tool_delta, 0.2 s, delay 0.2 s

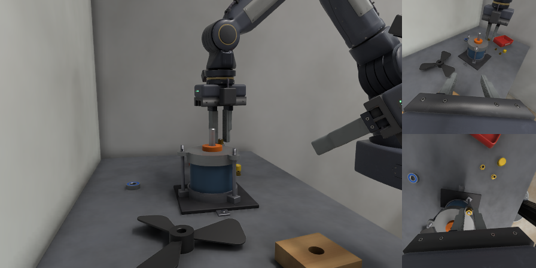R 44 113 674, 0 100 0, 91 0 42, 21. L 187 78 420, -64 53 55, 65 0 76, 56. Base. Camera 235, 0 15 99, 100 1 0

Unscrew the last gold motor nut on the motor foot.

R500500501500500599500 L500500500 B500500500
